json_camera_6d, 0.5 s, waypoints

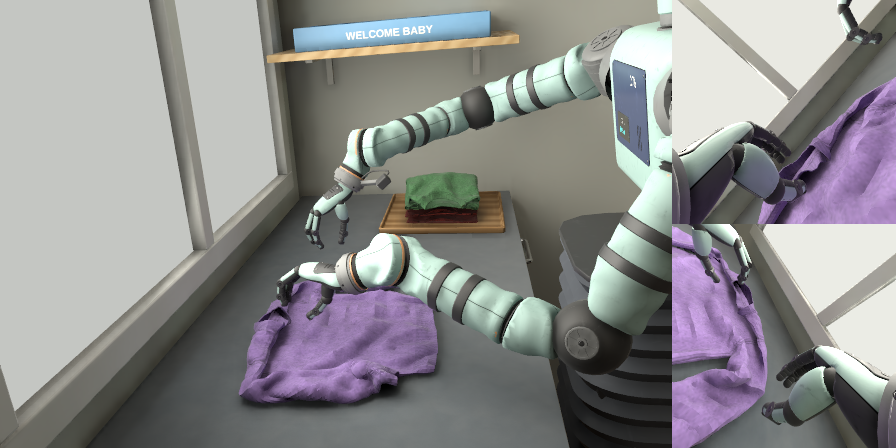R -11 34 1215, 7 94 32, -95 17 -28, 31, tips 13 18 105, 18 61 105, 3 62 105. L -61 137 1002, -41 78 47, 83 53 -15, 34, tips 13 -16 104, 17 -62 105, 4 -62 105. Base. Camera 1290, -9 -94 -32
{"right": {"position": [-0.011, 0.034, 1.215], "rotation": [0.315, 0.283, -0.906, -0.946, 0.169, -0.276], "gripper": 0.031, "thumb": [0.013, 0.018, 0.105], "index": [0.018, 0.061, 0.105], "middle": [0.003, 0.062, 0.105]}, "left": {"position": [-0.061, 0.137, 1.002], "rotation": [0.370, -0.330, 0.868, 0.834, 0.529, -0.154], "gripper": 0.034, "thumb": [0.013, -0.016, 0.104], "index": [0.017, -0.062, 0.105], "middle": [0.004, -0.062, 0.105]}, "base": [0.000, 0.000, 0.000]}

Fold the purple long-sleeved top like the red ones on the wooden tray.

{"right": {"position": [-0.010, 0.036, 1.217], "rotation": [0.315, 0.284, -0.906, -0.946, 0.170, -0.276], "gripper": 0.031, "thumb": [0.013, 0.017, 0.105], "index": [0.018, 0.061, 0.105], "middle": [0.003, 0.062, 0.105]}, "left": {"position": [-0.060, 0.139, 1.006], "rotation": [0.369, -0.329, 0.869, 0.834, 0.531, -0.153], "gripper": 0.033, "thumb": [0.013, -0.016, 0.104], "index": [0.017, -0.063, 0.105], "middle": [0.004, -0.062, 0.105]}, "base": [0.000, 0.000, 0.000]}
